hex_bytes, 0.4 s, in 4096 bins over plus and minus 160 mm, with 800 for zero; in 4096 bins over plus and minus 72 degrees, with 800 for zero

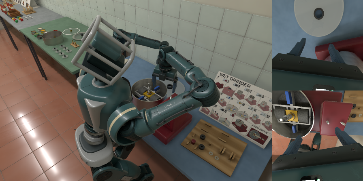R 128 636 770, -1 100 1, 87 1 -50, 103. L 163 774 1102, -1 100 0, 26 0 -97, 72. Base. Camera 952, -2 65 76, 100 4 0

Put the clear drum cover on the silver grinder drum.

600C1572880A8088FB000AFD77BB537FA803821587800800800
